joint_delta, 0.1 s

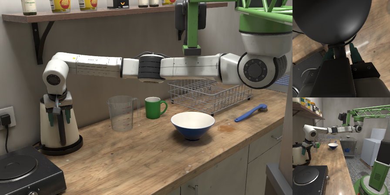R joints -55 81 -70 43 -133 89 -111, 532 687 150, 35 16 -92, 42 -91 0, 51. Torso joints 508. Camera -551 279 603, 95 6 -32, 5 -100 -3

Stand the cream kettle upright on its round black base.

R513511506574507556538511
